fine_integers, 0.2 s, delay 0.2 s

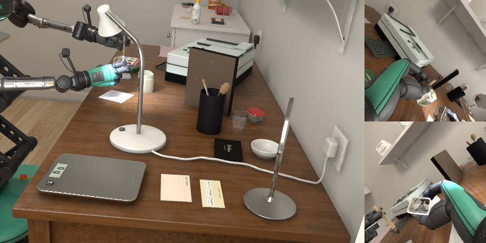R 509 44 92, 41 91 -4, 87 -38 30, 32, tips 15 21 124, 24 67 125, 7 68 125, -10 43 56, -22 42 51. L 498 174 151, 55 -83 -10, -83 -55 -1, 0, tips 14 -41 124, 23 -53 125, 5 -54 125, -11 -43 56, -22 -42 51. Base. Camera 737 -1382 529, 1 91 -41, 100 3 9
50929,4372,9203,-14427,-12791,-16953,3189,1509,2091,12435,2388,6728,12511,675,6832,12473,-999,4291,5554,-2189,4177,5088,49766,17421,15109,17157,-9319,15623,0,1398,-4142,12429,2307,-5325,12516,521,-5363,12504,-1060,-4294,5617,-2205,-4173,5063,0,0,0

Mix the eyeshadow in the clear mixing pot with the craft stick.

50945,4491,7492,-16856,-13921,-14149,1734,1617,4202,11931,2266,5775,12252,621,5874,12139,-1022,4234,5607,-2148,4177,5090,49780,17370,15137,17149,-9339,15644,0,1423,-5654,11832,2169,-4592,12226,552,-4628,12087,-1080,-4317,5608,-2166,-4174,5059,0,-3,-1
